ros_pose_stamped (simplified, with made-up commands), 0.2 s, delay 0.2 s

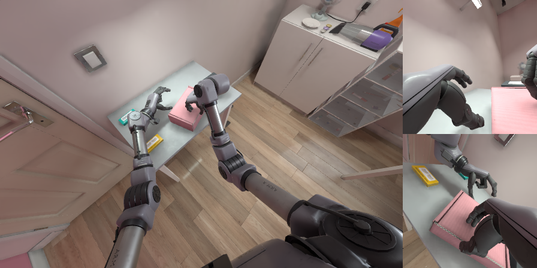R 602 -165 89, -5 -4 -100, 76 64 -6, 43, tips 15 18 124, 23 76 126, 5 76 125, -11 40 66, -27 37 60. L 735 -60 85, 28 -77 -57, -75 19 -63, 77, tips 15 -1 124, 25 -93 126, 5 -93 126, -11 -40 66, -27 -38 59. Base. Camera 216 -25 668, 39 -17 -90, -41 -91 0
right_pose: {position: {x: 0.6022, y: -0.1646, z: 0.0894}, orientation: {x: -0.421, y: -0.907, z: 0.030, w: 0.013}}
right_gripper: {position: 0.0432}
right_thumb: {thumb_x: 0.0152, thumb_y: 0.0180, thumb_z: 0.1243}
right_index: {index_x: 0.0231, index_y: 0.0762, index_z: 0.1255}
right_middle: {middle_x: 0.0050, middle_y: 0.0761, middle_z: 0.1254}
right_ring: {ring_x: -0.0113, ring_y: 0.0401, ring_z: 0.0661}
right_little: {little_x: -0.0269, little_y: 0.0372, little_z: 0.0597}
left_pose: {position: {x: 0.7352, y: -0.0603, z: 0.0852}, orientation: {x: 0.444, y: -0.768, z: 0.455, w: 0.081}}
left_gripper: {position: 0.0767}
left_thumb: {thumb_x: 0.0150, thumb_y: -0.0014, thumb_z: 0.1244}
left_index: {index_x: 0.0247, index_y: -0.0926, index_z: 0.1257}
left_middle: {middle_x: 0.0050, middle_y: -0.0935, middle_z: 0.1256}
left_ring: {ring_x: -0.0113, ring_y: -0.0401, ring_z: 0.0657}
left_little: {little_x: -0.0271, little_y: -0.0378, little_z: 0.0591}
base: {forward: 0.0000, left: 0.0000, turn_left: 0.000}

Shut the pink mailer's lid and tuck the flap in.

right_pose: {position: {x: 0.6013, y: -0.1665, z: 0.1105}, orientation: {x: -0.421, y: -0.907, z: 0.026, w: 0.011}}
right_gripper: {position: 0.0331}
right_thumb: {thumb_x: 0.0152, thumb_y: 0.0224, thumb_z: 0.1243}
right_index: {index_x: 0.0221, index_y: 0.0707, index_z: 0.1255}
right_middle: {middle_x: 0.0050, middle_y: 0.0716, middle_z: 0.1254}
right_ring: {ring_x: -0.0114, ring_y: 0.0401, ring_z: 0.0662}
right_little: {little_x: -0.0272, little_y: 0.0371, little_z: 0.0598}
left_pose: {position: {x: 0.7414, y: -0.0539, z: 0.0921}, orientation: {x: 0.443, y: -0.768, z: 0.455, w: 0.081}}
left_gripper: {position: 0.0769}
left_thumb: {thumb_x: 0.0154, thumb_y: -0.0011, thumb_z: 0.1244}
left_index: {index_x: 0.0248, index_y: -0.0924, index_z: 0.1257}
left_middle: {middle_x: 0.0050, middle_y: -0.0939, middle_z: 0.1256}
left_ring: {ring_x: -0.0114, ring_y: -0.0400, ring_z: 0.0658}
left_little: {little_x: -0.0272, little_y: -0.0378, little_z: 0.0586}
base: {forward: 0.0000, left: 0.0002, turn_left: 0.000}
